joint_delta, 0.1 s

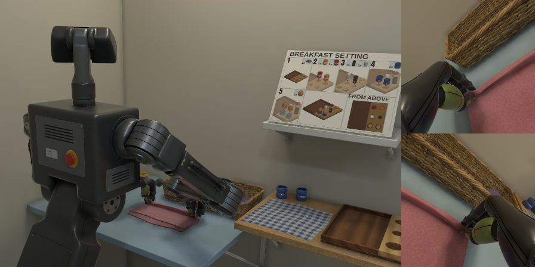R joints 47 25 -82 96 1 -70 83, 513 -49 32, 21 1 -98, 98 1 21, 0, tips 15 39 125, 22 52 126, 3 51 126, -13 47 122, -28 49 110. L joints 24 37 -50 103 1 -59 59, 510 181 29, 21 0 -98, -98 0 -21, 0, tips 15 -40 124, 22 -54 126, 3 -52 125, -13 -47 122, -27 -49 109. Torso joints 473. Base. Camera -708 -872 707, 81 53 -23, 55 -83 2

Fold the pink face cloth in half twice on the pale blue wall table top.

R533487523463642497423500t505537481i497477489m501490494r500500500l500500500 L561488495461637443432500t505466482i497522490m502510495r500500500l500500500 B500500500
